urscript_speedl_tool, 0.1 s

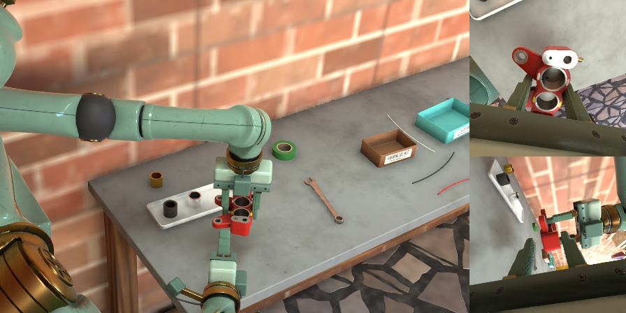R 32 946 994, 3 -1 100, 0 -100 -1, 42. L 64 948 1099, 1 100 1, 100 0 -5, 48. Camera 1071, 3 59 80, 100 -6 0

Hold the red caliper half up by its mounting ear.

speedl(in_tool([-0.003, 0.001, 0.020, 0.00, 0.00, 0.00]), a=5) # right
rq_move(158) # right
speedl(in_tool([0.004, 0.009, -0.011, 0.01, 0.00, -0.20]), a=5) # left
rq_move(236) # left
